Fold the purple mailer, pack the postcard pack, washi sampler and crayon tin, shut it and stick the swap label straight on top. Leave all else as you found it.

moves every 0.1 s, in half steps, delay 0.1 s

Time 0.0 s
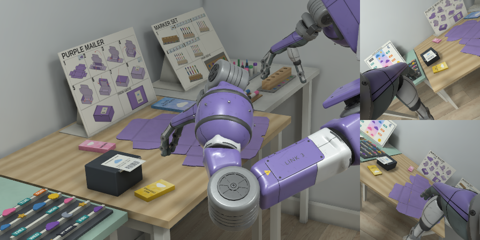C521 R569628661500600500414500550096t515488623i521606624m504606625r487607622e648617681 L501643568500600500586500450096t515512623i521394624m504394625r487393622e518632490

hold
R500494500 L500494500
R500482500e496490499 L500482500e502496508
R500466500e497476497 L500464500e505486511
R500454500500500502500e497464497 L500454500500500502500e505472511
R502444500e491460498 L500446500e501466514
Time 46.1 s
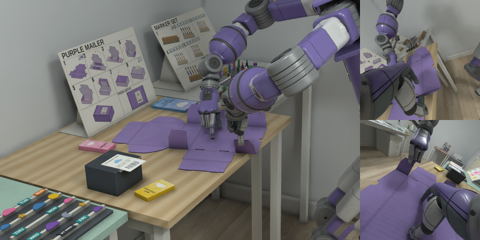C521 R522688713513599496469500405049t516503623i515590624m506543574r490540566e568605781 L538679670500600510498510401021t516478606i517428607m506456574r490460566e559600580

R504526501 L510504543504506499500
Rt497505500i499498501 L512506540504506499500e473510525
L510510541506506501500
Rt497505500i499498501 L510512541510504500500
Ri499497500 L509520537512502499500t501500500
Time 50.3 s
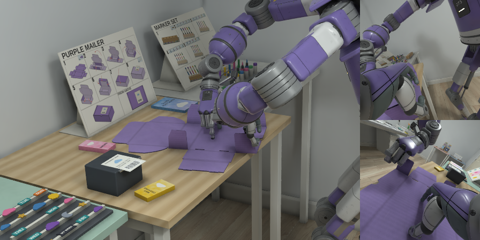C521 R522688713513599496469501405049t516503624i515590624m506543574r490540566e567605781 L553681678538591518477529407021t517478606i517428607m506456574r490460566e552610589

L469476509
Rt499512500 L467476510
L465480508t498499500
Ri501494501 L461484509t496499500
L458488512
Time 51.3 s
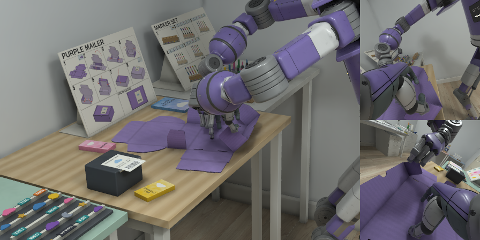C521 R521688713512599496469500405048t516504624i514590624m506543574r490540566e567605781 L537672683538591518477528407017t520475605i517428607m506456574r490460566e545608595

Ri502493500 L471518509t492505502
L477520506t493507502
L482514504t496508503
L492492502t498508503
L497468497500500502500t500507503
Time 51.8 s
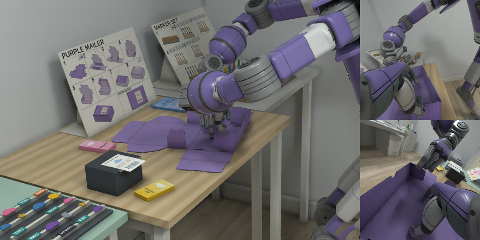C521 R521688713513599496468501405047t517504624i515589624m506543574r490540566e567605781 L530673685537591518476528407020t512478606i517428607m506456574r490460566e542610600

L496448491499496513500
L490444484497494521500t502501500e514454464
L482454469494494526500t504497499
L473476455494496526500t504496498
Ri500494501 L461508439494498520500
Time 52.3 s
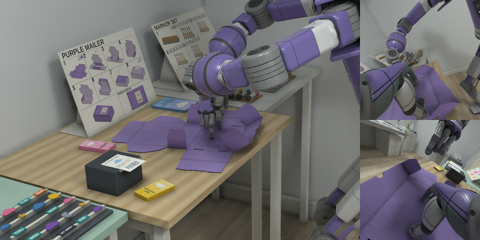C521 R521688713513599496469501405047t517504624i516589624m506543574r490540566e567605781 L527661681523596516476522405024t514482608i517428607m506456574r490460566e545601592

L452532429495500514500t501498499
L450542426495500512500
L450544428495500512500e510502491
L450546426494500510500e509502494
L455548432496502509500e504508499
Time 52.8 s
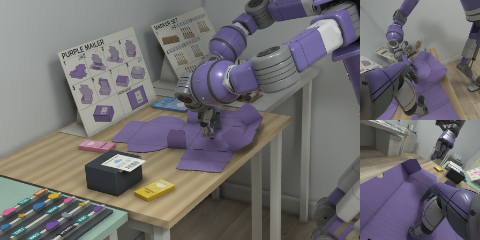C521 R521688713513599496469500405047t517504624i515589624m506543574r490540566e568605781 L513669660507599512474513404021t517478606i517428607m506456574r490460566e551600587

L467556448497502507500
L477564462497500505500
L486568475
L492562485
L497536495
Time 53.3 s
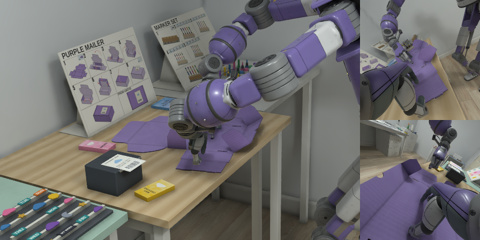C521 R521688713513599496469500405047t517504624i515589624m506543574r490540566e568605781 L507686649503599510473510404021t517478606i517428607m506456574r490460566e551605588

Ri500495500 L498512499
hold
hold
Rt498512500i501495500 L490510502500502500500
L486520503500504500500
L488524503
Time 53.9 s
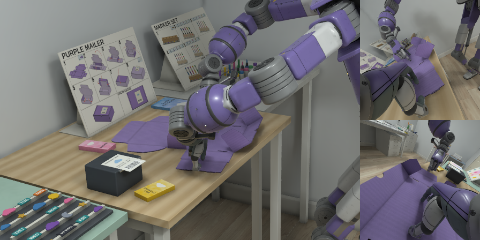C521 R521688713513599496469500405047t517504624i515589624m506543574r490540566e567605781 L506689648502599510472510404021t517478606i517428607m506456574r490460566e550608590

L494520501
L499512506
L503504512
L503502514
L501502512t500500501
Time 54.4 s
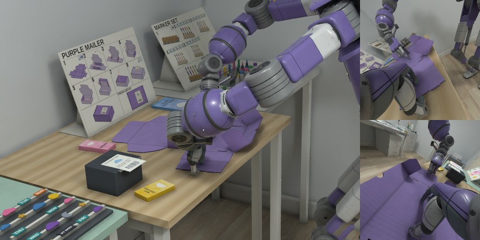C521 R521688713513599497469501405047t517504623i515589624m506543574r490540566e567605781 L505693650503599510471510405021t516478606i517428607m506456574r490460566e548611593

L500502508e495494503
hold
Lt500498500
Ri500495501
L499500506
L499494506t500497499
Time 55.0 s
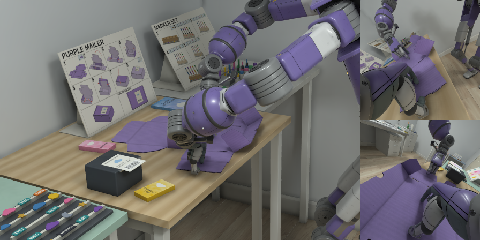C521 R521688713513599497469501405047t517504623i515589624m506543574r490540566e567605781 L506692651502600509471510405022t517480607i517428607m506456574r490460566e548610593

L499488504
L499486504
L499482506t500496498
L500478510
Ri501496501 L501474514t500495498
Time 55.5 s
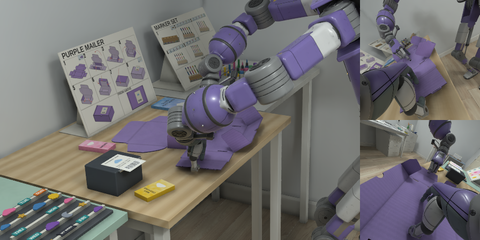C521 R521688713513599496469500405047t517504623i515589624m506543574r490540566e568605781 L506690651502600509471510405022t517480607i517428607m506456574r490460566e548608592

L504472516t499495498
L505470521
L503474520501502498500t499494498
Ri501496500 L498490500507502496500t500494498
L491510480513500495500
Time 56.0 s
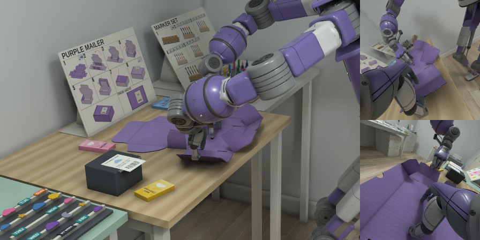C521 R521688713513599496469500405047t517504623i515589625m506543574r490540566e568605781 L507682654503600510471510405022t517479606i517428607m506456574r490460566e549605590

L489526472515500494500t500499500
L491534480514500497500t500503501
Ri500496500 L493540489510500498500
L497540497507500496500
L499526506e493510512
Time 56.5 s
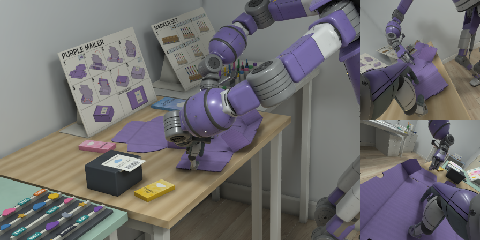C521 R521688713513599496468500405047t517504623i515589624m506543574r490540566e568605781 L505688650506598521471522407019t516477606i517428607m506456574r490460566e549611592

L502508516
L503500522
L506496525t500499500
L506484527502500500500
L506472527504500499500
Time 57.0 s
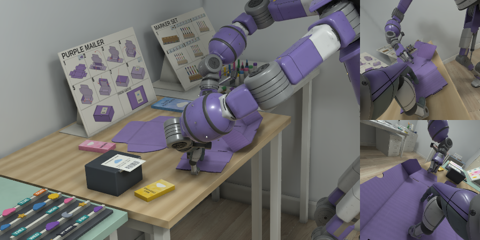C521 R521688713513599497469501405048t517503624i515589624m506543574r490540566e567605781 L506691651507597522472523407024t517482608i517428607m506456574r490460566e548612593

Ri500498501 L506462527506502499500t499493496
Ri500499501 L507460531t498492495
L508460535503502497500t498490495
L509462539503500497500
Ri501500501 L509464539503500497500t498492497
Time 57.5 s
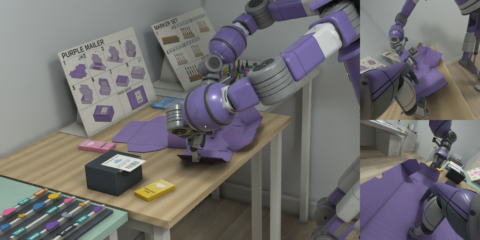C521 R521688713513599496469500405047t516503624i515587624m506543574r490540566e568605782 L507680656507597524472525407023t518481606i517428607m506456574r490460566e550608590

Ri501500501 L508464533503502497500t499495499
L507462531t500502502e496480499
L508462535t501504503
Ri501500500 L509466537t501504502
L510470541
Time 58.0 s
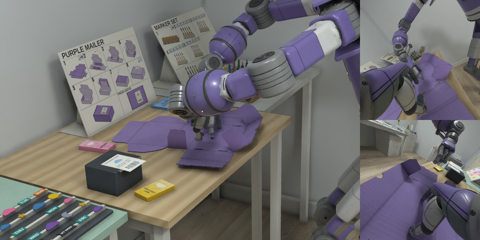C521 R521688713512599496469500405047t516504623i515588625m506543574r490540566e568605782 L510670666508596526472527408018t516476605i517428607m506456574r490460566e549604590

Ri500501500 L511474545
L512478549
L512484549
L511488547
L512494549e482496519
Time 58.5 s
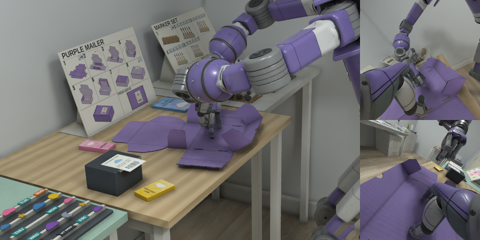C521 R521688713513599496469500405047t516504623i515588624m506543574r490540566e568605781 L514663678508596526472527408020t517478606i517428607m506456574r490460566e546603592

L512502551
Ri500502500 L512506551
L510506543
L499502502498500500500
L486498460
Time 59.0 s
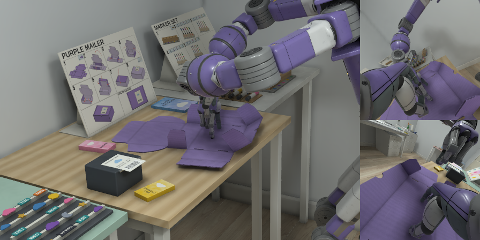C521 R521688713513599496469500405047t516505623i515589624m506543574r490540566e568605782 L518662691508596526472527408020t517478606i517428607m506456574r490460566e542603598

L479496439498498500500
Ri500502500 L479498435496500501500e520486473
L479500437496500501500e517484475
L477502436496500501500
L475502430494500501500
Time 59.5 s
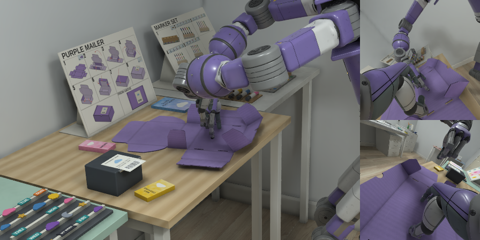C521 R521688713513599496469500405047t516505623i515589624m506543574r490540566e568605782 L514661677507597523472524407020t517478606i517428607m506456574r490460566e546600591

L476496432494500501500
Ri500503500 L481472445492500502500
L487450462492500502500
L492460481494500501500
hold
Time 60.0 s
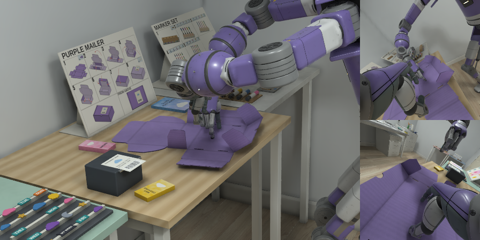C521 R521688713513599496469501405047t516505623i515589624m506543574r490540566e568605782 L509655661505598518471518406020t517478606i517428607m506456574r490460566e551597586

hold
hold
L491536480496500499500
L486572458492500500500e497510505
L485584452492500502500
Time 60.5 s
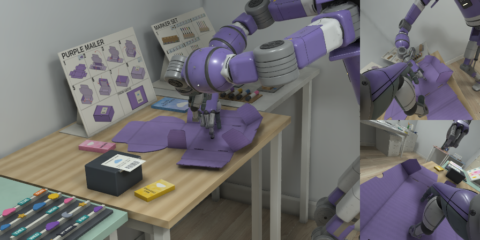C521 R521688713513599496469501405047t516505623i515589624m506543574r490540566e568605782 L508656658504599515471516405020t517478606i517428607m506456574r490460566e551597585

L486576456493498504500
L492548473494498501500
L495518489496500501500
hold
Ri500503501 L498502500
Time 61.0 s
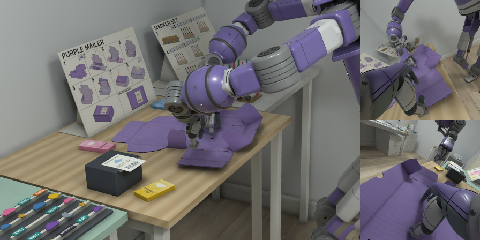C521 R521688713513599496469501405047t516505623i515589624m506543574r490540566e568605781 L506672649503599510472510405020t517478606i517428607m506456574r490460566e551600586

L498506500502500500500
L498524499508500498500
Ri500504500 L496544499515500494500
L495554497517500494500
L495554497516500496500
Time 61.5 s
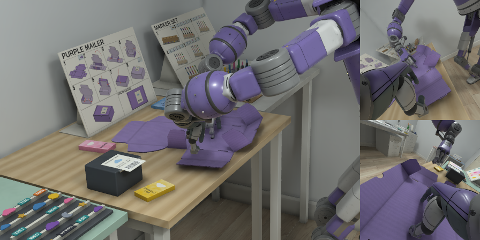C521 R521688713512599496469500405046t516505623i515589625m506543574r490540566e568605782 L506676649505599516472516405020t517478606i517428607m506456574r490460566e551603588

L498548500510500498500
L499542502
Ri500505499 L499538502
L499534504e495512512
L500522510e494504510
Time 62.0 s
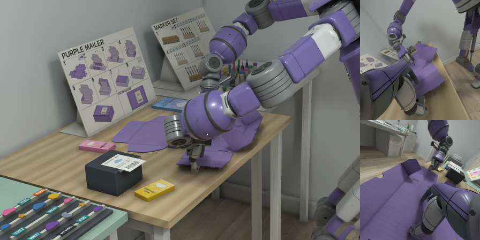C521 R521688713513599496469500405046t516505623i515589624m506543574r490540566e568605782 L506689650507597523472524407020t517478606i517428607m506456574r490460566e549611592

L502508516500500500500e495500505
L503500520
L503496522
L502484516502500500500
L500474510
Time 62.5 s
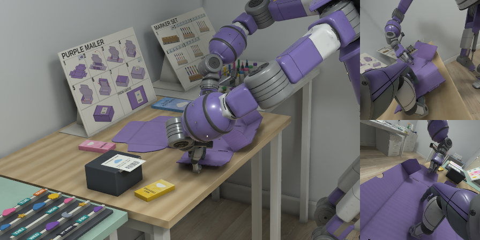C521 R521688713513599497469501405046t516505623i515589624m506543574r490540566e568605781 L507691654507597523472524407020t517478606i517428607m506456574r490460566e548612594

L500466510502500500500
L503462514504500499500
L504460518
L503458522501500498500t499500500
L504460524501500498500
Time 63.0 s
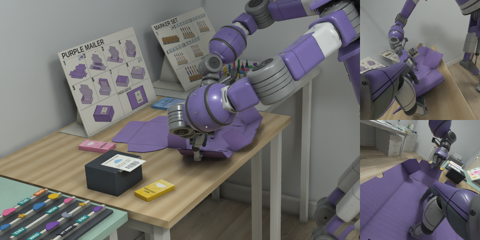C521 R521688713513599497469501405046t516505623i515589624m506543574r490540566e568605781 L508681658507596525472526408020t517478606i517428607m506456574r490460566e549608590

Ri500504500 L504460528
L506460534502500500500e495480497
L508464535
L509466539
L510468541
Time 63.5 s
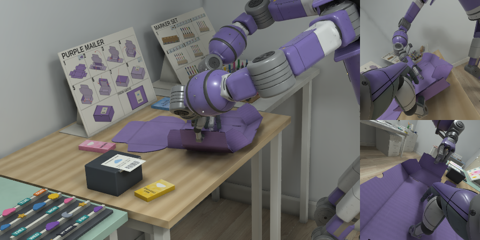C521 R521688713513599497469501405046t516505623i515589624m506543574r490540566e568605782 L510671665507596526473527408021t516479607i517428607m506456574r490460566e549603589

L510476543
L509480547
Ri500504501 L510484549
L512488551t501500500e482494519
L514496550
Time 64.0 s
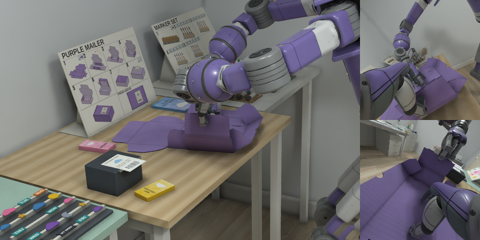C521 R521688713513599496469501405046t516505623i515589624m506543574r490540566e568605782 L514663678507596526472527408021t516478606i517428607m506456574r490460566e546602592

L512502551
L512506553
L511504545t500499500
Ri500505499 L499502502
L484498459498500500500
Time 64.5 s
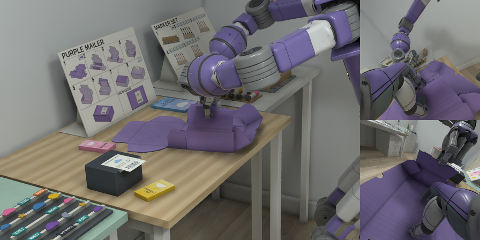C521 R521688713513599496469500405046t516505623i515589625m506543574r490540566e568605782 L518663692508596526472527408021t517479607i517428607m506456574r490460566e541603598

L479498439496500501500e518486473
L479498439496500501500e518484473
L479500435496500501500e519486475
L478502433496500499500
L478502431494500499500
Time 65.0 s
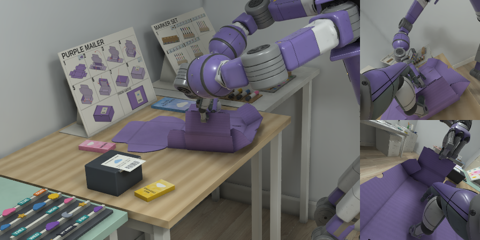C521 R521688713513599496469501405046t516505623i515589624m506543574r490540566e568605782 L514662677506597523472524407020t517478606i517428607m506456574r490460566e546600591

L478498433494500501500
L481470445492500502500
L487448462492500502500
L491462480494500501500
L494490493
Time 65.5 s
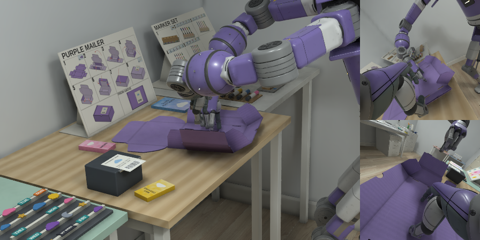C521 R521688713513599496469501405046t516505623i515589624m506543574r490540566e568605782 L509655661505598518472519406020t517478606i517428607m506456574r490460566e551596586

hold
hold
L468508530506498507500
L438514560511498514500e459514543
L424516571514496515500e453518552
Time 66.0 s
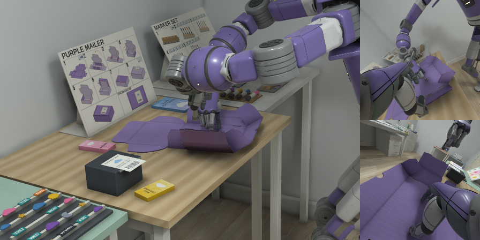C521 R521688713513599497469501405046t516505623i515589624m506543574r490540566e568605782 L508654661504598517472518406020t517478606i517428607m506456574r490460566e550596587

L426516569514496515500e459522553
L432520569514496517500t500501500e462528556
L436526569512496518500e466530557
L443538571512496516500e469534561
L455546570510498514500
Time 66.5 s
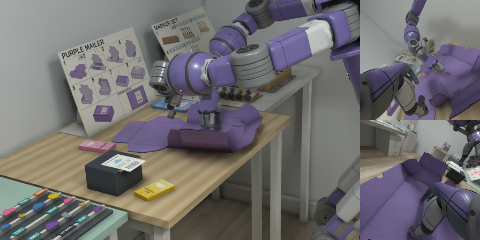C521 R521688713513599496469501405046t516505623i515589624m506543574r490540566e568605781 L488659683488594531471526408021t517478606i517428607m506456574r490460566e538603603

L462552566507498513500
L469556559505498511500
L482558537504498507500
L493558514
L499558502
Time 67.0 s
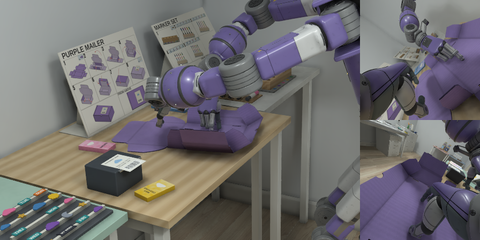C521 R521688713513599496469501405046t516505623i515589624m506543574r490540566e568605782 L479671699479591536470529409021t517479606i517428607m506456574r490460566e534613619

L502552500
L508534498
L513510495
L519494492e505486470
L520484491
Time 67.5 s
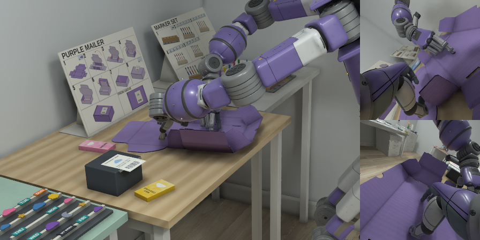C521 R521688713513599496469501405046t516505623i515589624m506543574r490540566e568605782 L481682699478590537470530409021t517479606i517428607m506456574r490460566e536619620

L523478493
L525478492
Ri499504501 L527480492t502499500
L531482491
Ri499504500 L535490490
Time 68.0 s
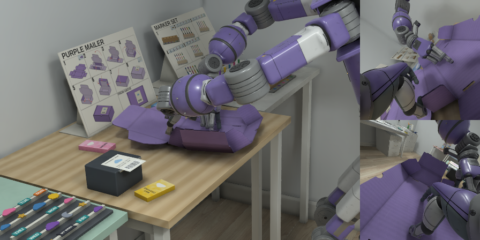C521 R521688713513599496469501405046t516505623i515589624m506543574r490540566e568605782 L487676697478590537470529409021t514478606i517428607m506456574r490460566e537615611

L535496490t506500500
L538500489
L539506491t509501500
L539512491t510501500e513494476
L539518491t511502501
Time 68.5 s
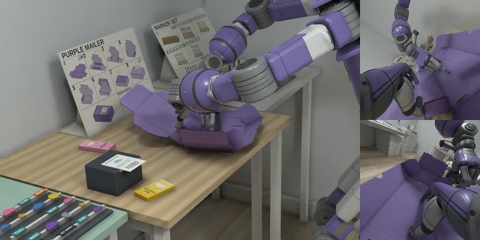C521 R522688713513599496469500405046t516505623i515589624m506543574r490540566e568605782 L496672695477590536470529409019t512477605i517428607m506456574r490460566e541611603

L537522491
L532528495t512502502
L525530494t511503502
L521532495t510503502
Ri500503499 L510530500
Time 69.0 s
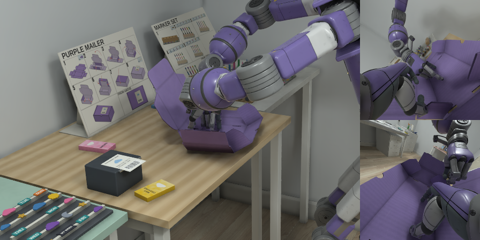C521 R522688713512599496469500405046t515505623i514590624m506543574r490540566e568605781 L504672693477591535470527409019t518477605i517428607m506456574r490460566e543608598

hold
Ri501503500 Lt500503502
Ri501503500 L494522501t497503502
R504522499 Lt496503503
R512494505i501502500 Lt495503503
